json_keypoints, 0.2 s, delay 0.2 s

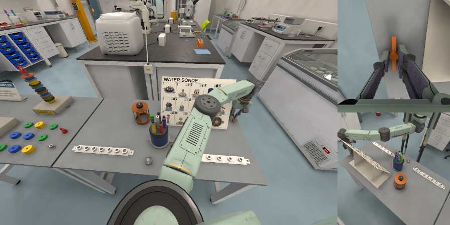R 631 -569 20, 0 0 -100, 42 91 0, 16. Base. Camera 235 -20 580, 68 -17 -71, -24 -97 0
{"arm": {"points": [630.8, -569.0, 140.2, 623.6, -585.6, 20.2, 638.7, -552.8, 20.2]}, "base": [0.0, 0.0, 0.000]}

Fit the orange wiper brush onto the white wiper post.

{"arm": {"points": [605.9, -566.5, 173.2, 602.8, -576.3, 53.3, 609.9, -557.4, 53.2]}, "base": [0.0, 0.1, 0.000]}
